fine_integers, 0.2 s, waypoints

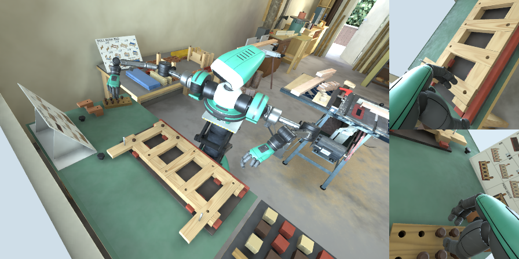R 352 -693 87, 1 -1 -100, 85 52 0, 30, tips 15 24 124, 24 70 125, 6 69 125, -10 40 66, -21 39 59. L 458 294 168, 2 0 -100, -75 66 -1, 67, tips 15 -6 124, 24 -88 125, 6 -88 125, -10 -40 66, -22 -39 60. Base. Camera 1159 236 849, -71 -27 -65, -47 87 16
35229,-69264,8707,15271,27334,-87,3038,1469,2431,12412,2356,6990,12518,605,6947,12495,-959,4024,6574,-2101,3944,5924,45797,29433,16818,-12873,28503,-119,6679,1502,-591,12450,2362,-8772,12524,594,-8769,12517,-1005,-4028,6619,-2161,-3888,5956,0,0,0

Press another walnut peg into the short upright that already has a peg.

35337,-69203,6892,15293,27371,-59,3042,1504,2466,12388,2354,6995,12516,602,6898,12493,-963,4015,6572,-2078,3942,5923,45813,29439,16804,-12873,28503,-118,6713,1500,-617,12450,2359,-8816,12521,591,-8785,12519,-1008,-4033,6619,-2138,-3884,5963,13,2,7
